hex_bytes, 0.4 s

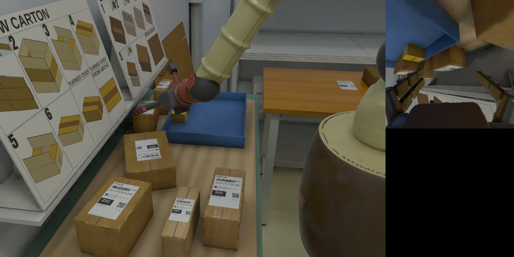R -125 435 974, -54 50 68, -78 0 -63, 132. Camera 542, 0 47 88, 100 1 0

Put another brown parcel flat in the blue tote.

8087EC85F800800800000
